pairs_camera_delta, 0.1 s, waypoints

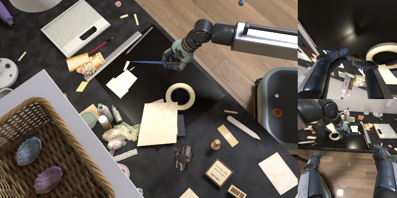R 273 -391 1154, -58 72 37, -69 -68 24, 126, tips 0 -75 146, 12 74 147, -12 74 147. L 80 -134 1275, -39 36 85, 60 80 -6, 0, tips 0 4 144, 12 -6 145, -12 -6 145. Camera 1206, -6 -37 -93

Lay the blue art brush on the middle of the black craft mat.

R: position x=+0 y=+1 z=-1 | L: position x=+1 y=+11 z=+47 rotation rx=-2.0 ry=+1.4 rz=+1.5 thumb thumb_x=+0 thumb_y=-1 thumb_z=+0 index index_x=+0 index_y=+2 index_z=-1 middle middle_x=+0 middle_y=+1 middle_z=+0
